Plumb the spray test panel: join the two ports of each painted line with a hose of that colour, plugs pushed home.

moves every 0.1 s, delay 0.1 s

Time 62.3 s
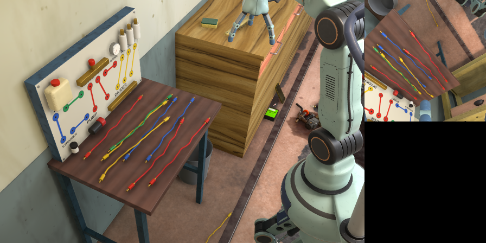C544 R562665530500600500490500400142t500418647i571541647m429541647e603614454

hold
B500499497
B501498490
B502495479
B502493468
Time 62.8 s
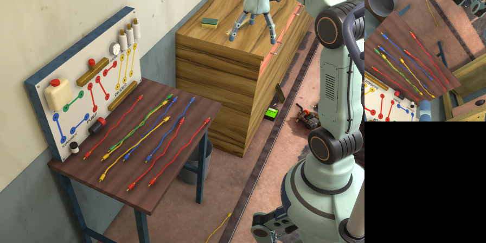C544 R566665533500600500486500401142t500418647i571541647m429541647e603614456

B502490458
B503488449
B504487441
B504485434
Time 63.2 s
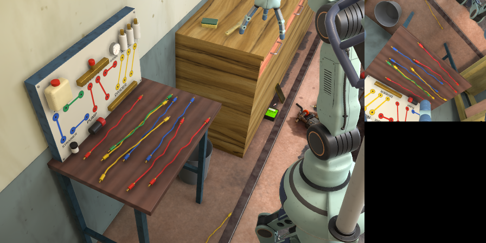C544 R579665544500600499472500404142t500418647i571541647m429541647e605614462

B504484429
B504483425
B504482422
B505481419
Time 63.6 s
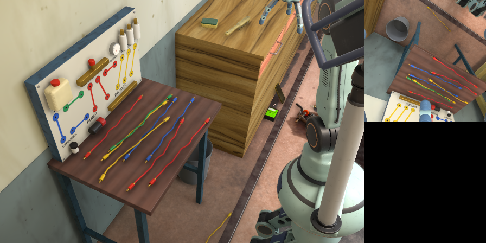C544 R602665557500600499452500412142t500418647i571541647m429541647e610614472

B505481419
B504482422
B504483426
B504484429
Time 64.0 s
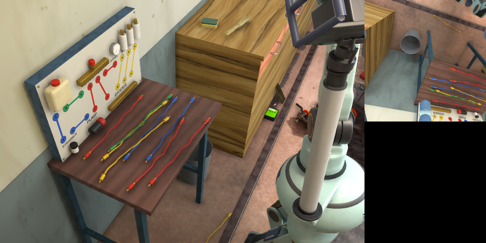C544 R629665565500600499433499426142t500418647i571541647m429541647e617614480

B504485435
B503487442
B503489450
B503491459
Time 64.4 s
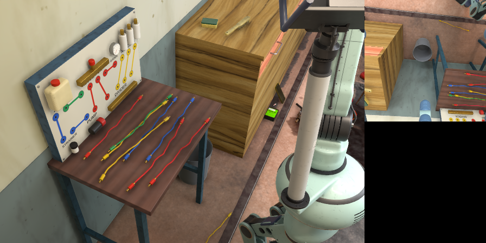C544 R651665567500600499420499439142t500418647i571541647m429541647e624614486

B502493469
B501495480
B501498490
hold
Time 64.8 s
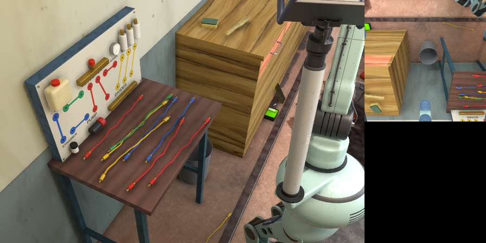C544 R660665567500600499416499445142t500418647i571541647m429541647e626614487

hold
hold
hold
hold
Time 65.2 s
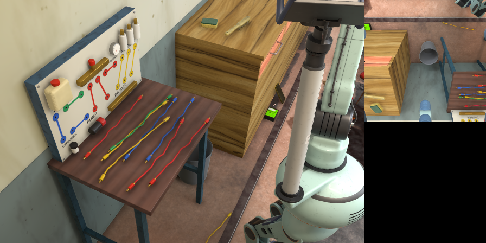C544 R659665566500600499417500445142t500418647i571541647m429541647e626614487

R500502500
R500506500e500506500
R500510500e500512501
R501514499e500518501
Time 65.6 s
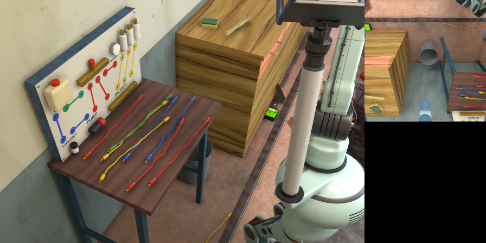C544 R659668567500600499417500445142t500418647i571541647m429541647e626616487

R501516498500500500500e500521501
R500521500e499524501
R499524501e499524500
R499525500e499523500
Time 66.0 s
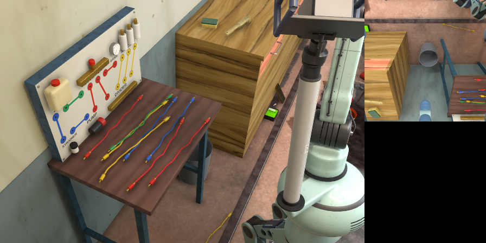C544 R659677566500600499416500445142t500418647i571541647m429541647e626626488

R500523500e499522500
R500520500e499521500
R500520501e499521500
R500520500e499520500
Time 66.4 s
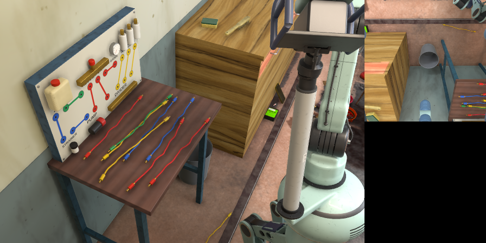C544 R659686566500600499416500445142t500418647i571541647m429541647e626635488

R500520500e499520500
R499520500e499519500
R499520501e499519501
R500519501e498519501
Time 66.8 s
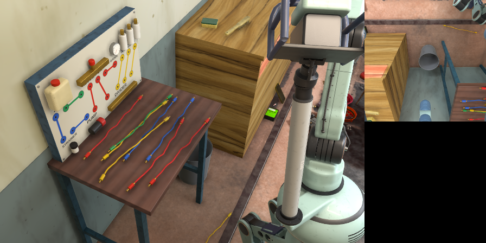C544 R659696567500600499417500445142t500418647i571541647m429541647e625644488

R500519500e498520501
R500521500e497521501
R500521500e497522502
R500522501e497522502
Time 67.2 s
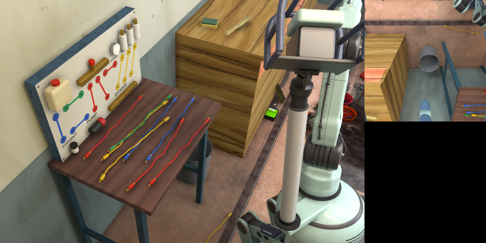C544 R659704567500600499417499445142t500418647i571541647m429541647e624653488

R500522501e496521502
R499521500e496521502
R499520500e496522502
R500521500e495523503
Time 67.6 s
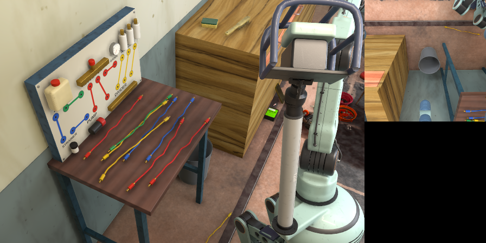C544 R659714567500600499416499445142t500418647i571541647m429541647e622662489

R500520501e495523503
R500520500e495523503
R500520500e494523503
R500521500e494523503
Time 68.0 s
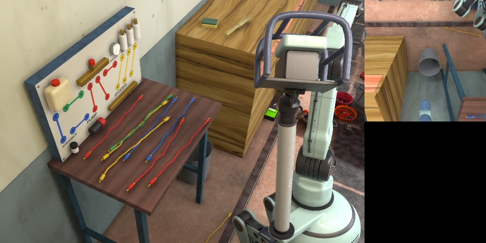C544 R659723567500600499416499445142t500418647i571541647m429541647e620672491

R500520500e495522503
R501519499e495521502
R501518499e495520502
R500515499e496518502
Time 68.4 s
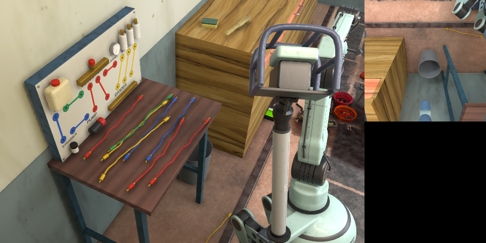C544 R659732567500600499416499445142t500418647i571541647m429541647e618681492

R500511500e498513501
R500506500e499506500
Re499502499
R500501500
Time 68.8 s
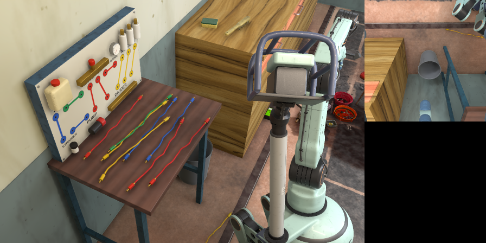C544 R659734566500600499416500445142t500418647i571541647m429541647e617685492

R500501500
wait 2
R496504499500502500500t500508500i493496500m507496500
R490510497500504500500t500512500i490494500m510494500
R481518495500508500500t500511500i490495500m510495500
